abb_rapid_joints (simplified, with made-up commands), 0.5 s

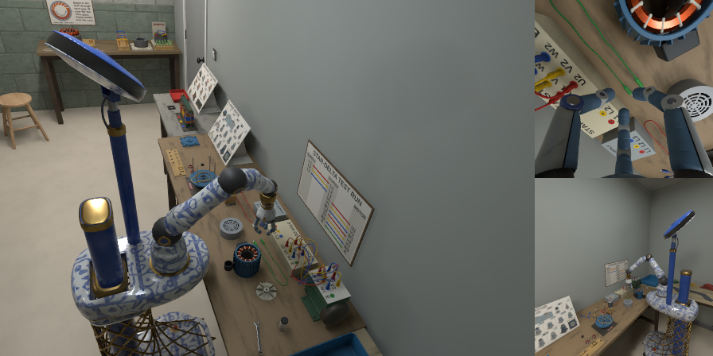R joints 23 38 44 107 -37 49 -76, 509 70 135, 3 -4 -100, -43 90 -4, 30, tips 0 -23 146, 20 11 147, -20 12 147. Torso joints 585. Base. Camera -59 -966 1302, 37 71 -59, 92 -39 11
MoveAbsJ [23.2,38.1,43.6,106.5,-37.5,49.4,-75.7], v10, fine, tool0;
g_MoveTo 30.1;
Set_thumb [0.0,-23.1,146.4];
Set_index [20.2,11.3,146.7];
Set_middle [-19.8,11.6,146.6];
Set_torso [585.4];
Set_base [0.0,0.0,0.0];

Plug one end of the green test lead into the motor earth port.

MoveAbsJ [26.9,42.6,52.9,109.9,-46.0,50.4,-105.0], v80, fine, tool0;
g_MoveTo 30.6;
Set_thumb [0.0,-23.2,146.3];
Set_index [20.1,11.2,146.7];
Set_middle [-19.9,11.7,146.6];
Set_torso [584.6];
Set_base [0.0,-0.1,0.0];
